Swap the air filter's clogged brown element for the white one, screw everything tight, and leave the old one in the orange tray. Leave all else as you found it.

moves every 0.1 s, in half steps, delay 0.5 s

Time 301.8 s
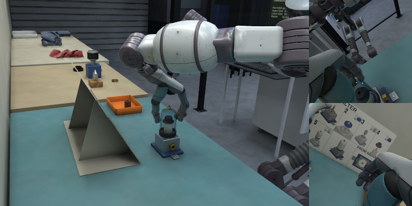C519 R516573536500600500405500469047t522525653i534592655m509591655e564553652 L515590468500600498413499450059t521482653i534402655m509402655e590519419

L503498501504396503500e588464445
L501498502505406504500e574450464
L501496502505418504500
L501498502502426504500e543430499
L501500502501432502500
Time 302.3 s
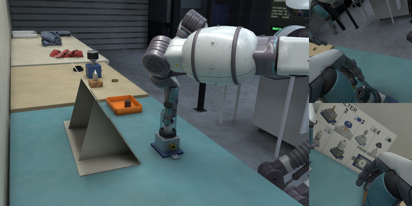C519 R516573536500600500405500469047t522525653i534592655m509591655e564553652 L515590468501600498494498400059t521482653i534402655m509402655e609522397

L501500502499438503500e524426519
L503500501499442503500e516446516
L501500502499444503500e508468511
L500500500501444502500e501488506
L500502500500440500500e493510499
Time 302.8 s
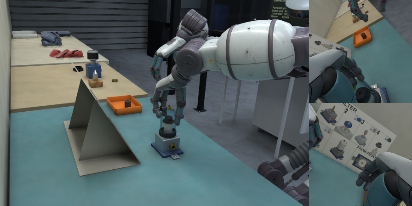C519 R516573536500600500405500469047t522525653i534592655m509591655e564553652 L516590469501600500566499425059t521482653i534402655m509402655e624510391

L498500501498436501500e485524497
L498500501498432501500e475540496
L498500501498420501500e456554503
L497500499498404501500e436570512
L498500501498392501500e417558536
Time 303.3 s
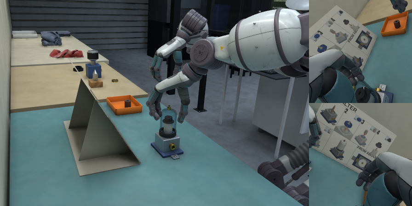C519 R516573536500600500405500469047t522525653i534592655m509591655e564553652 L516589469501600501594500466059t521482653i534402655m509402655e627498394

L498502501497386499500
L499500503497386499500
L499500503496386497500e411476596
L498498501496386497500e419472599
L498498501495384496500
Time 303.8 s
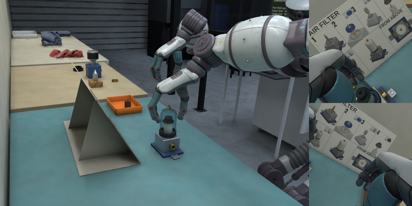C519 R516573536500600500405500469047t522525653i534592655m509591655e564553652 L516589469500600501595499530059t521482653i534402655m509402655e619509394

L500502500495386496500e437486589
L499504498497388495500t500499500i500501500m500501500e450468591
L499498498498410496500t500496500i500505500m500505500e468460575
L500496500499438498500t500495500m500505500
L500496500499458498500t500495500i500505500m500505500
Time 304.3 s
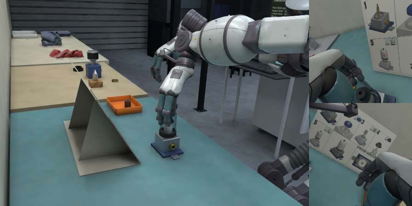C519 R516573536500600500405500469047t522525653i534592655m509591655e564553652 L515589469499600502528498596059t521482653i534402655m509402655e599510411

L501500497499462498500t500496500i500505500m500501500e488500520
L501502502499464498500t500501500i500505500e495454549
L501502502499464498500t501497500i500501500m500503499e503410580
L500498500500472500500t502485498i499505499m500507498e502418579
Lt503474495i499510498m500512497
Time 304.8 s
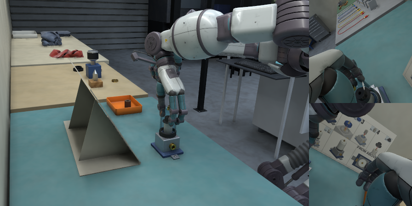C519 R516573536500600500405500469047t522525653i534592655m509591655e564553652 L515590469500600501452499587054t522480653i534405655m509405655e588505428

L499498498t503472494i498513497m499514496
Lt502471494i498515497m499515496
L500498500500526500500t503471493i498515497
L500498500500568500500e517502464
L501498502500602500500e526520427
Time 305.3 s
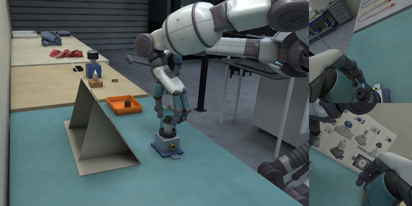C519 R516573536500600500405500469047t522525653i534592655m509591655e564553652 L515590469500600500425500566049t521478653i534409655m509408654e587494441

L500498500500612500500e534534404
L500498500499614503500e541542396
L501498502499614503500e550548391
L501498502501612502500e558554386
L503498501501612502500e566564384
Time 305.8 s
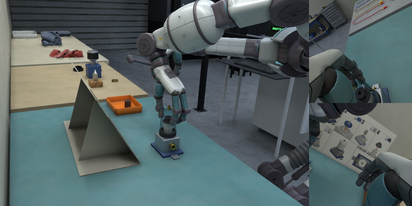C519 R516573536500600500405500469047t522525653i534592655m509591655e564553652 L515590469500600500438500579046t521476653i534410655m508409655e589492440

L503498501502612504500e574578382
L503498501502614504500t501472493
L502498499503612501500
L503496501503608501500
L502496499503600501500e571538438
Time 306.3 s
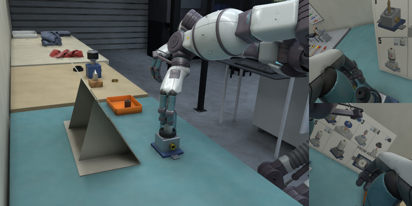C519 R516573536500600500405500469047t522525653i534592655m509591655e564553652 L515590469501600499530500595046t522476653i534410655m508409655e599503416

L502496499504592503500
L502496499503584501500
L502496499503578501500e531528474
L502496499504574500500
L502496499504572500500
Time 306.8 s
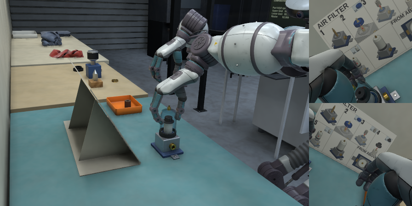C519 R516573536500600500405500469047t522525653i534592655m509591655e564553652 L515590469501600499595499531046t521476653i534410655m508409655e617518392

L501496497502572499500e491546496
L501496497502574499500
L501496497502578499500
L501496497502582499500
L501496497499588498500
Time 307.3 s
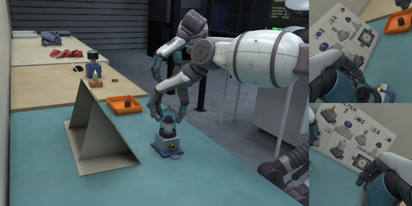C519 R516573536500600500405500469047t522525653i534592655m509591655e564553652 L516590469500600499592500460046t521476653i534409655m508409655e627525385

L501496497499594498500e431524545
L500496496499602498500
L500496496499608498500e410508572
L498496496498612496500
L499496498496614497500e407484592
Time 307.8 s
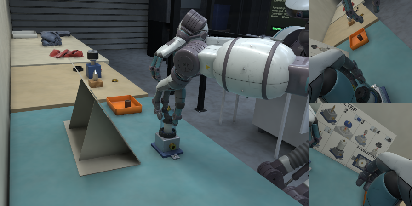C519 R516573536500600500405500469047t522525653i534592655m509591655e564553652 L515590469499600500549500413046t521476653i534409655m508409655e622536386

L499496498496614497500
L499496498496614500500e425468589
L499496498496614500500e441436584
Re499502498 L499496498496604500500t499473493i499516496m501515495e460410577
L501496497495566498500e477432549
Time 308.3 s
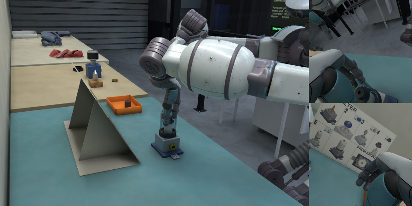C519 R516573536500600500405500469047t522525653i534592655m509591655e564553652 L515590469499600501464501407046t521475653i534409655m508408655e603541399

Lt489473493i499518496
Lt485473493
hold
Lt488474494i500517497m501511497
Lt494488498i500508499m501506499
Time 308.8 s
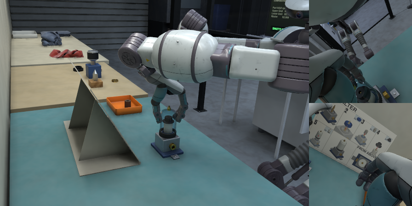C519 R516573536500600500405500469047t522525653i534592655m509591655e564553652 L515590470499600502403500475046t529475653i533408655m507411655e587531419

Lt501500500i499500500m500501500e501482506
Lt501500500i499499500m500500499
Lt501501500i500499500m500500499
Li500499500m501500500
Lt500501500i500498500m501499500
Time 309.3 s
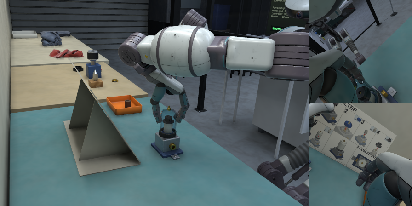C519 R516573536500600500405500469047t522525653i534592655m509591655e564554652 L515590469500600501401500484045t531475653i533408655m507411654e586527421

L499498498500502500500t499505500i500495500m501495500
Lt495508500i501492500m501490499
Lt493510500i501490500m502487499
Lt493508500i501492500m501491500
Lt495505500i500496500
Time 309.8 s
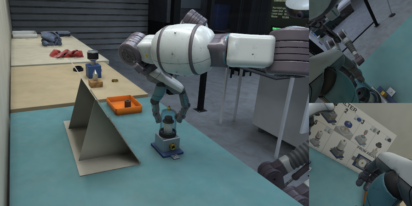C519 R516573536500600500405500469047t522525653i534592655m509591655e564553652 L515590469500600500401500486049t532477653i532407655m507408655e586525422

hold
Lt498501500
hold
hold
Li501500500e502486504
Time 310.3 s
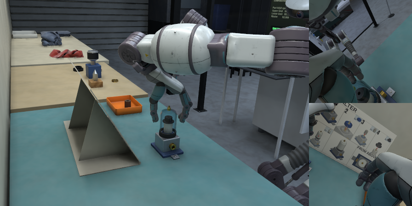C519 R516573536500600500405500469047t522525653i534592655m509591655e564553652 L515590468500600500401500487072t525488653i533395655m509395654e586525422

L500482500
L500452500
L503426501e507458508
L502412499e510432518
L507410487e519416517
L513414466e533406510
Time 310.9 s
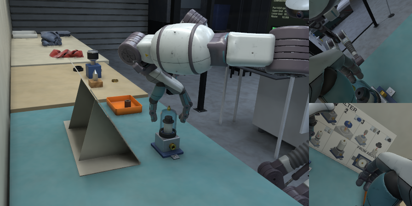C519 R516573536500600500405500469047t522525653i534592655m509591655e564553652 L515590468500600500401500487076t522490653i534394655m509394654e586524423

L524430435e544414492
L532442409e556422476
L539458392e560436467
L539464388e560444467
L535472401e551454477
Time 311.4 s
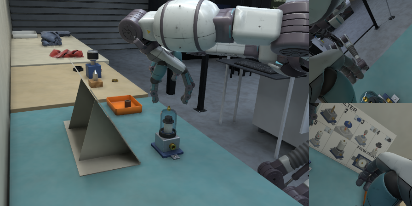C519 R516573536500600500405500469047t522525653i534592655m509591655e564553652 L516571467500600500401500487076t522490653i534394655m509394654e588511425

L529478423e540462485
L518486454e524476494
L507494480e509488500
L500500496
hold
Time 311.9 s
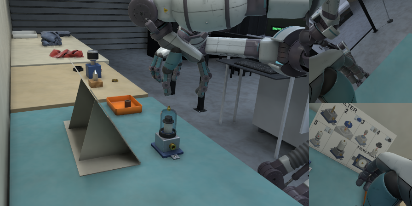C519 R516573536500600500405500469047t522525653i534592655m509591655e564553652 L525558443500600501401500487076t522490653i534394655m509394654e602493420

hold
hold
hold
hold
hold
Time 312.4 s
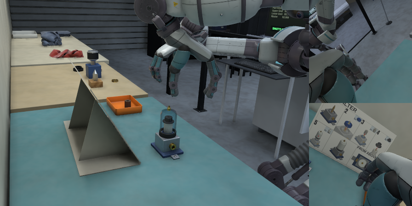C519 R516573536500600500405500469047t522525653i534592655m509591655e564554652 L528556435500600500401500487076t522490653i534394655m509394654e607487418

hold
hold
hold
hold
hold
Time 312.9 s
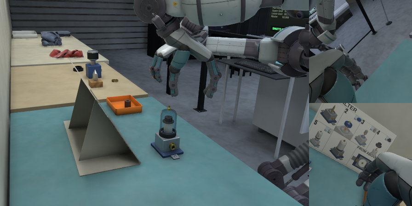C519 R516573536500600500405500469047t522525653i534592655m509591655e564554652 L528556435500600500401500487076t522490653i534394655m509394654e607487418

hold
hold
hold
hold
hold
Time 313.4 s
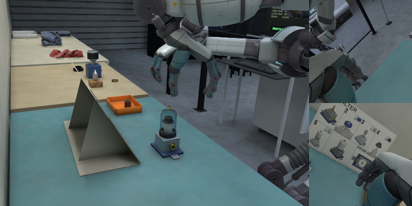C519 R516573536500600500405500469047t522525653i534592655m509591655e564554652 L528556435500600500401500487076t521490653i534394655m509394654e607487418

done
